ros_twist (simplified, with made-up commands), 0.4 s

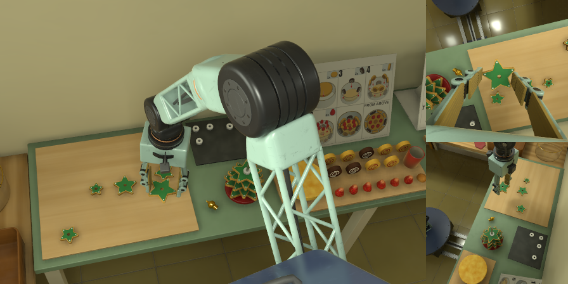R 682 223 152, 0 2 -100, 35 94 2, 75. Base. Camera -92 374 1424, 57 -21 -80, -24 -97 8

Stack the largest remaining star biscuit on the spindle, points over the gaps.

twist: {linear: {x: 0.025, y: -0.205, z: 0.114}, angular: {x: -0.01, y: 0.00, z: -0.31}}
gripper: {position: 0.071}
cmd_vel: {linear: {x: 0.000, y: 0.000}, angular: {z: 0.000}}
